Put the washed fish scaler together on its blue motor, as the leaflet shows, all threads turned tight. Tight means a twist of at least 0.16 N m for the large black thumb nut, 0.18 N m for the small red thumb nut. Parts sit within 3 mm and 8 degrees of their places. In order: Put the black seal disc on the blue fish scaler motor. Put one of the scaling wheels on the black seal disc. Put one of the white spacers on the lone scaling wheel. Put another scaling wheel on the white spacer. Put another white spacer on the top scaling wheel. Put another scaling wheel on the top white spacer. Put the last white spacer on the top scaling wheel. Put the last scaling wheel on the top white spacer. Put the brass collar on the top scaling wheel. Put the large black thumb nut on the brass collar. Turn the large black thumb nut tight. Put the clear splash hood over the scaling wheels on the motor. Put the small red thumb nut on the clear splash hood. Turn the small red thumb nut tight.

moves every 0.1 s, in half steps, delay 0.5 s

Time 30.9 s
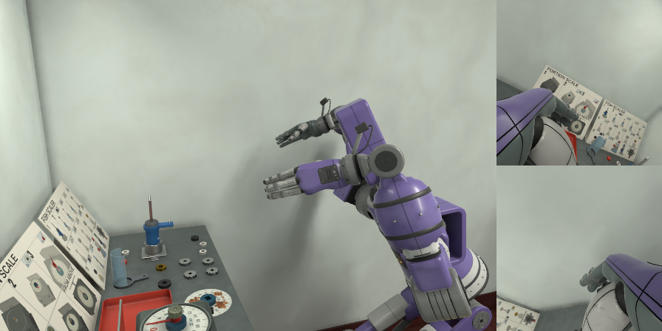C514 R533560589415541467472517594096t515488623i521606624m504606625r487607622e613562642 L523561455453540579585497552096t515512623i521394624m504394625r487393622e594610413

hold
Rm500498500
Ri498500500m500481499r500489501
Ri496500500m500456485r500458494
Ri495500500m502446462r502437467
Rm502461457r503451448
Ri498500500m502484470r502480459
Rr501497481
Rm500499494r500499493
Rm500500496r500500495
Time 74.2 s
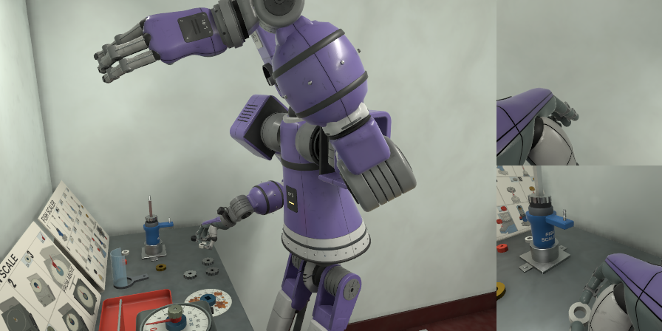C514 R452650556459587472440497580013t517526606i518564608m506544565r490542558e551600591 L458496395431540560564497576096t515512623i521394624m504394625r487393622e548540388

R423436471i500496498e403542438
R424434483500500500500e406528446
R427428500498496499500t500500499i501497499m500500501
R430424515496492498500m500500502r500500501
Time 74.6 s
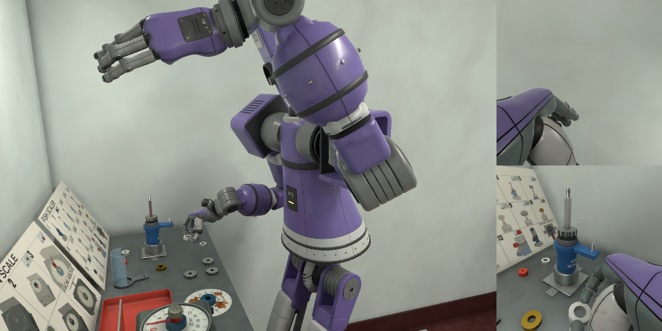C514 R440638545456587478446494584012t518527606i518564608m506544564r490543557e532614581 L458496395431540560564497576096t515512623i521394624m504394625r487393622e548540388

R440420533496490498500
R448420548495488497500i500498499m500500502r500499502
R462426564495488497500e438476537
R471440577496488498500e458472551
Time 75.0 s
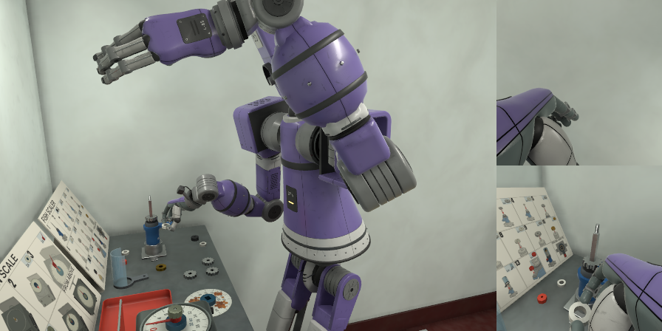C514 R423624541455587479447493584013t517526606i518564607m506544564r490542557e512620570 L458496395431540560564497576096t515512623i521394624m504394625r487393622e548540388

R477472589496490498500e493476561
R479504590498494499500e519482552
R483520567t500502499i501497499
R489520537500500500500
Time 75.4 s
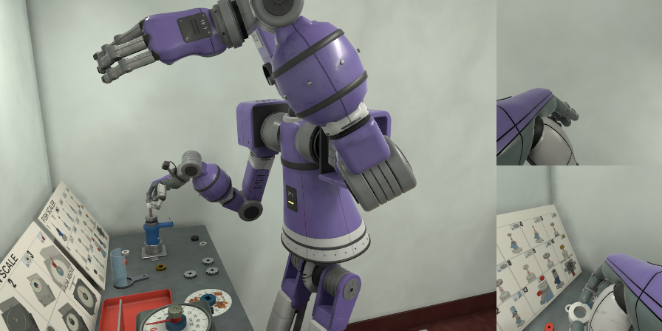C514 R412607550459587472440498580013t517526606i518564607m506544566r490542559e495617574 L458496395431540560565497576096t515512623i521394624m504394625r487393622e548540388

R496514513i500497499
hold
hold
hold
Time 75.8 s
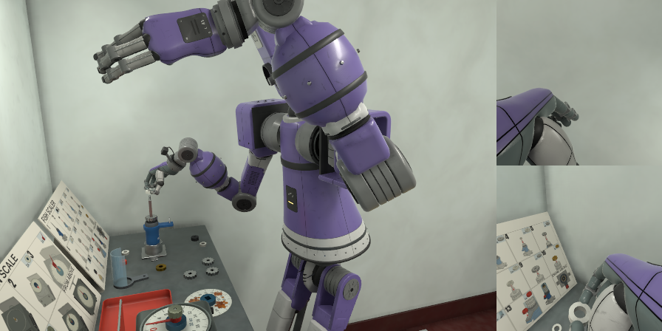C514 R408605567462587468436500577013t518526606i518564607m506544567r490541559e496613584 L458496395431540560565497576096t515512623i521394624m504394625r487393622e548540388

R500502500503500499500
R498506499506500496500
R498508499507500495500
R500510500
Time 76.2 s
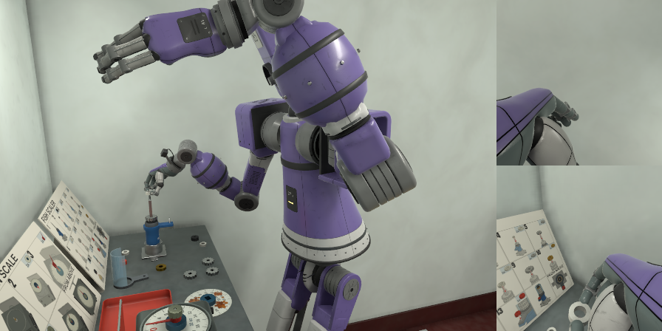C514 R407607569462587468436500577013t518526606i518564608m506544567r490541559e497613584 L458496395431540560564497576096t515512623i521394624m504394625r487393622e548540388

R500512500
R500512500
R500512500
R500512500
R500512500
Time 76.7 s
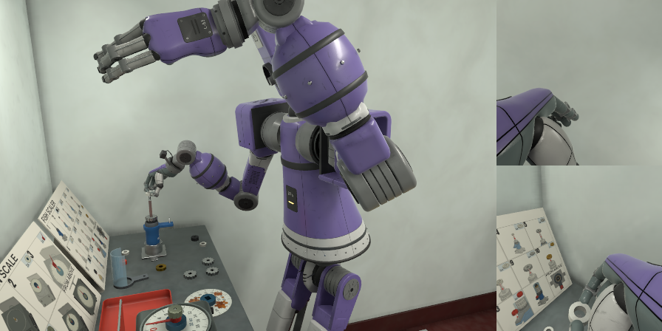C514 R407608569464589472436499577013t518526606i518564608m506544567r490541559e497613584 L458496395431540560564497576096t515512623i521394624m504394625r487393622e548540388

R500512500
R500512500
R500510500
R500510500
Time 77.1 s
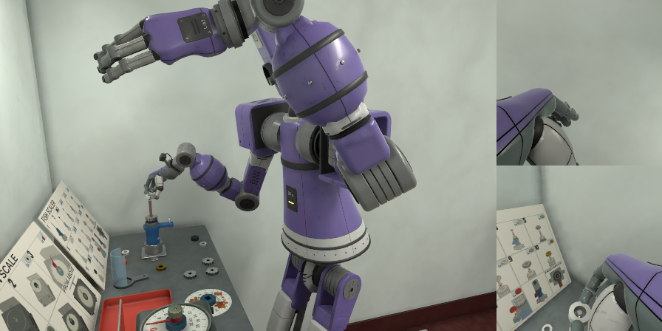C514 R407611569464589472436499577013t518526606i518564608m506544567r490541559e498614584 L458496395431540560564497576096t515512623i521394624m504394625r487393622e548540388

hold
hold
hold
R500514500
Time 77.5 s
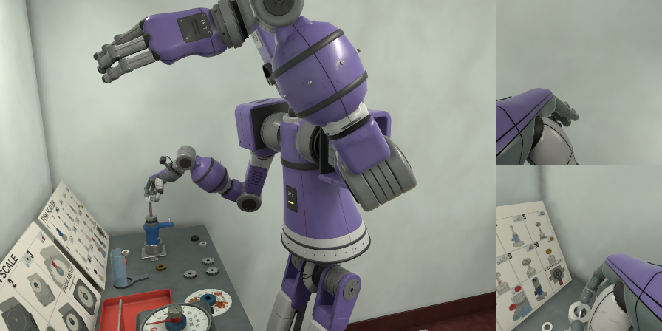C514 R407614569464589472436499577013t518526606i518564608m506544567r490541559e500614584 L458496395431540560564497576096t515512623i521394624m504394625r487393622e548540388

R500528500
R501538498
R500542500
R502546501e525504499
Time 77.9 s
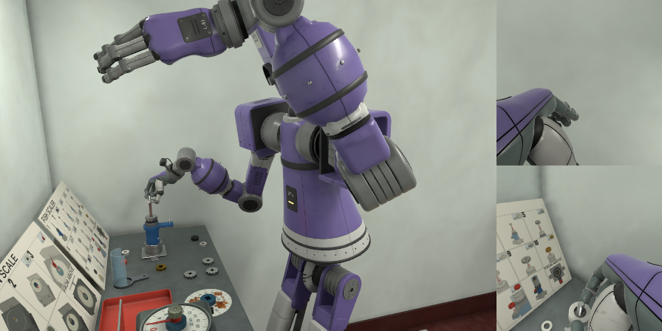C514 R407614569464589472436499577013t518526606i518564608m506544567r490541559e501614583 L458496395431540560564497576096t515512623i521394624m504394625r487393622e548540388

R502544501
R500532500
R500516500
hold
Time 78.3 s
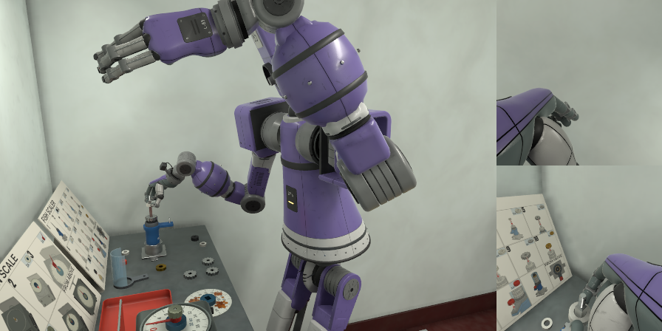C514 R407621569464589472436499577013t518526606i518564608m506544567r490541559e505616582 L458496395431540560564497576096t515512623i521394624m504394625r487393622e548540388

R500502500
hold
hold
Rt499501500i500498500
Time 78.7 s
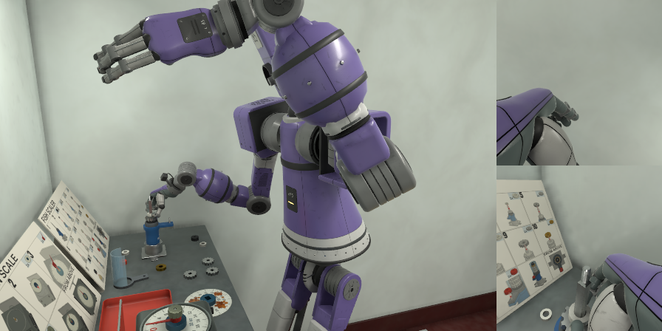C514 R407628569464589472436499577013t518526606i518564608m506544567r490541559e508616582 L458496395431540560564497576096t515512623i521394624m504394625r487393622e548540388

Rt500499500i500499500
R500500500i500501500
R500498500t500498500i500502500
R505488503t500497500i500503500
R515476505i500503500
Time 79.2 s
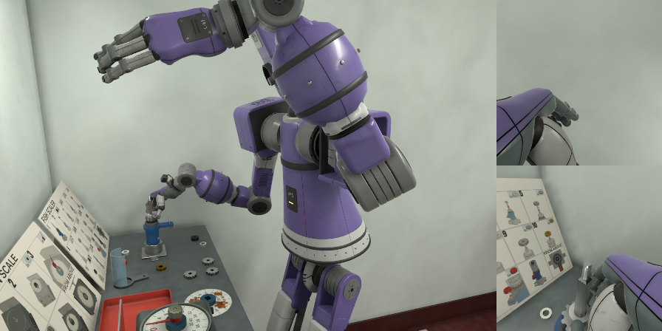C514 R407629569464589472436499577013t518527606i518564608m506544567r490541559e508616581 L458496395431540560565497576096t515512623i521394624m504394625r487393622e548540388

R539462497495504506500t498492500i499510499m500500503r500499503
R564458482491510514500t497490504i498512501m500499505r500499505
R576482461488512516500t498493502m500500505r500499505e589508468
R576514444488512516500m500500504e603496481
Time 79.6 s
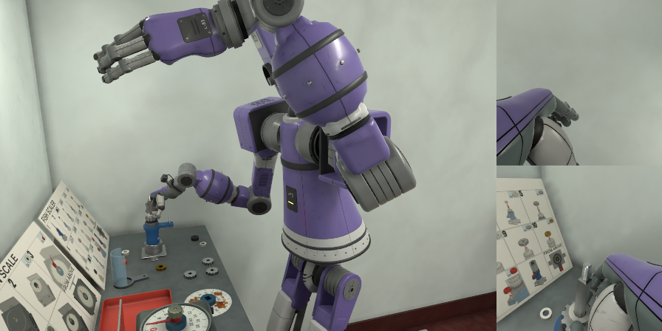C514 R407628569464589472436499577015t518525606i518566608m506544567r490541559e508616582 L458496395431540560564497576096t515512623i521394624m504394625r487393622e548540388

R571538432488508516500r500500502e603480503
R562552432488500512500m500500502e583468527
R553556432493488505500e555464542
R550560433498480499500e540470533
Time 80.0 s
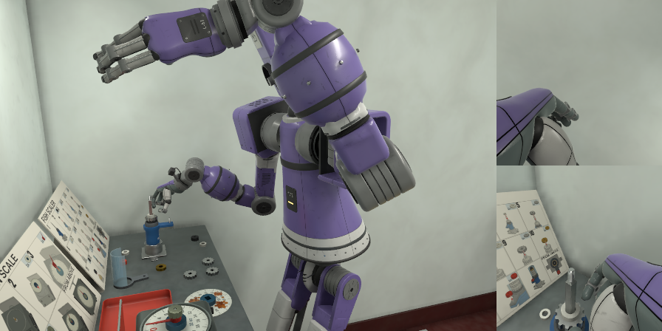C514 R417621567457585470440498580030t516516608i516577608m506543570r490540563e520617579 L458496395431540560565497576096t515512623i521394624m504394625r487393622e548540388

R544560437503472495500e525480521
R538556440506468492500e508486520
R532554447510466489500
R529552450510466489500
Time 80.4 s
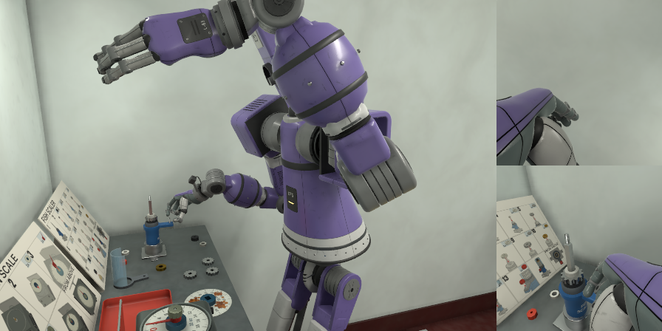C514 R431629553448578464442499582032t516514608i516579609m506544574r490540565e537612582 L458496395431540560565497576096t515512623i521394624m504394625r487393622e548540388

R529558450511468490500
R528560447511472490500
R523552458507484495500
R518542471
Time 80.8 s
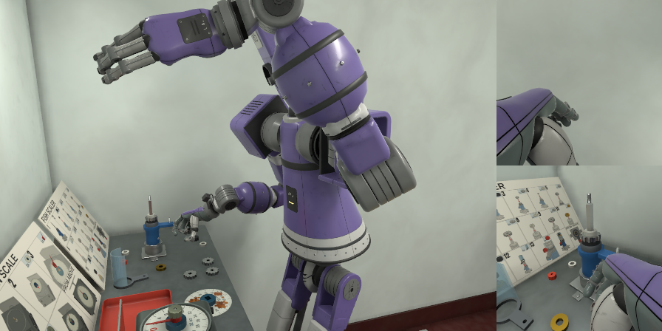C514 R440641539459581458427499568032t516514608i516579609m506544574r490540566e540609586 L458496395431540560564497576096t515512623i521394624m504394625r487393622e548540388

R509522486
hold
hold
R500500500
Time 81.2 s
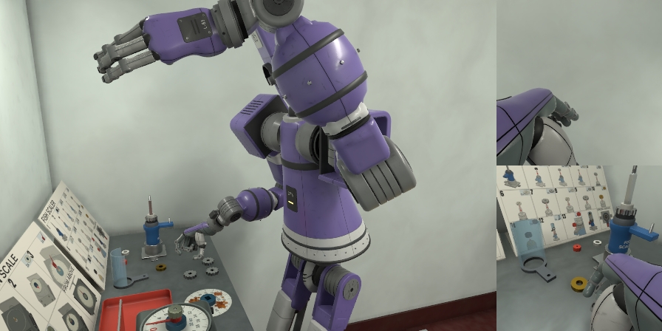C514 R447654528474587458414499551032t516514608i516579609m506544574r490540566e539610585 L458496395431540560564497576096t515512623i521394624m504394625r487393622e548540388

R500502500
R500516500e493500505
R498530499e492502503
R498532499e495504496
R500526500e502502496
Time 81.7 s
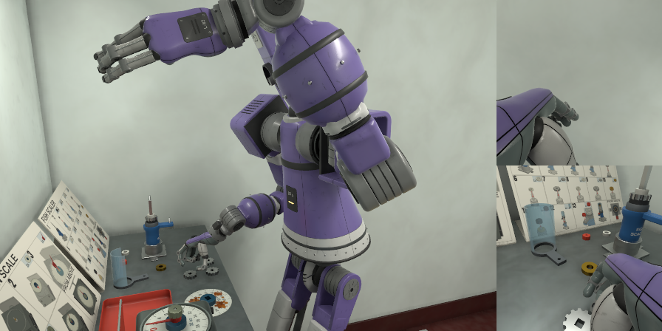C514 R449658526475587458414500550032t516514608i516579609m506544574r490540566e540610583 L458496395431540560564497576096t515512623i521394624m504394625r487393622e548540388

R502518501e502502496
R500510500e503500499
Re501500498
hold
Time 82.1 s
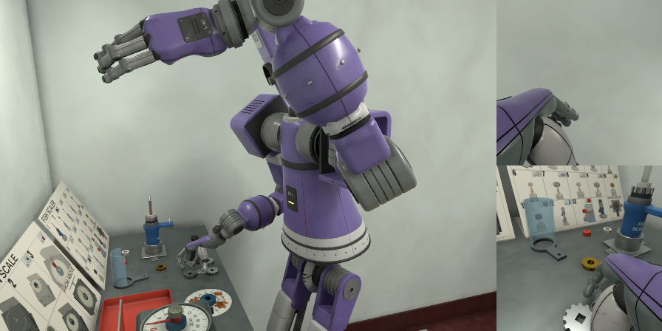C514 R448663526475587458414500550032t516514608i516579609m506544574r490540566e539611583 L458496395431540560564497576096t515512623i521394624m504394625r487393622e548540388

Ri500501500
hold
Rt500503499i500498499
Rt500505499i500495499
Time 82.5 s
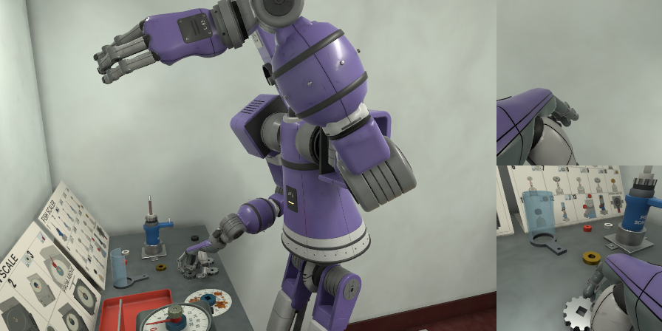C514 R449665526475587457414500550032t516514608i516579609m506544574r490540566e539611583 L458496395431540560565497576096t515512623i521394624m504394625r487393622e548540388

R500504500
Rt500504500i501495500
Rt501504500i501495500
Rt500501499i500499499
Rt499503499i500497499m500500499r500500499
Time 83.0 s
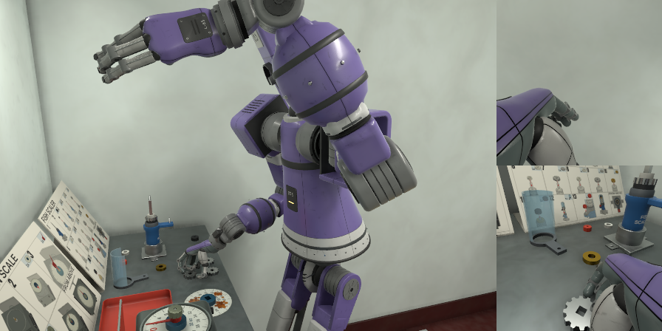C514 R449665526475587458414500550029t516517607i516577608m506544574r490540566e539611583 L458496395431540560564497576096t515512623i521394624m504394625r487393622e548540388

Rt500505499i501494498m500500497r500500497
Rt500506499m500500497
Rt500507499i501493498m500500497r500500497
R500502500m500500497r500500497
Rt500506499i500494498m500500497
Ri501494498m500500497r500501497
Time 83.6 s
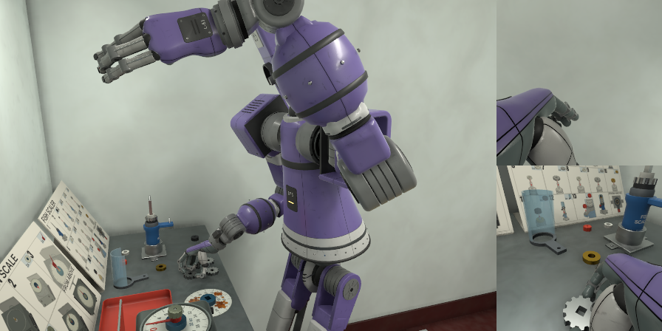C514 R449666526475587458414500550024t516520606i517573608m506544572r490540564e539611583 L458496395431540560564497576096t515512623i521394624m504394625r487393622e548540388

Rm500500497
Rm500500497r500501497
Rm500500497
hold
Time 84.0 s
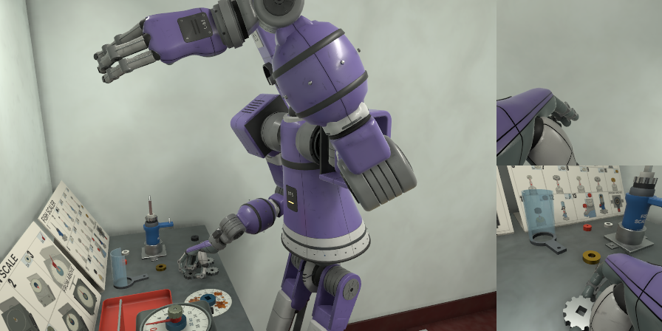C514 R449666526475587457414500550024t517520607i517573608m506544568r490540560e539611583 L458496395431540560564497576096t515512623i521394624m504394625r487393622e548540388

Rm500501498r500501499
R496490500
R490472502
R477444502503508504500r500501499
R465422503506518510500t500503499i500497499r500501500e483516481
R458420504509524513500t500504499i500496499m500500501r500500501e470522474
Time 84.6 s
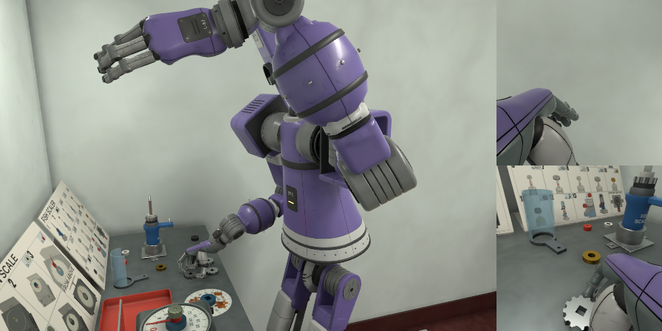C514 R449666526475587457414500550024t517520607i517573608m506544564r490542557e539611583 L458496395431540560565497576096t515512623i521394624m504394625r487393622e548540388

R455428505511528514500i501495499r500500501e458524473
R454434507511530514500t501505498i501494498e451524468
R455438511511530514500t501506498r500500499e441522469
R455436516512532512500i501493498m500500499e435522469
